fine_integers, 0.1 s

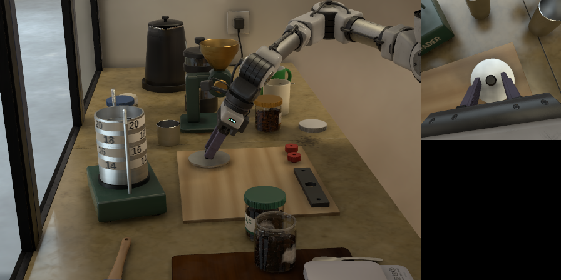R 766 55 39, 49 5 -87, 11 -99 1, 44. Base. Camera 575 1525 620, 12 -93 -35, -99 -12 -2
76584,5531,3894,-30122,-1678,-7927,4431,0,0,0

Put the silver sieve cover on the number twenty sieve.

76553,5526,3917,-30118,-1666,-7928,431,0,0,0
